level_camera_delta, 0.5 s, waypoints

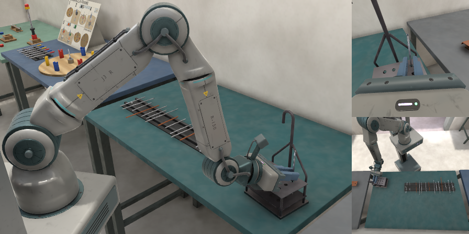R 260 625 836, 86 38 34, 37 -1 -93, 13. Base. Camera 1522, -3 46 89, 100 7 0

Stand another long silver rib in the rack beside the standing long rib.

R467487500491493501500 B500500500
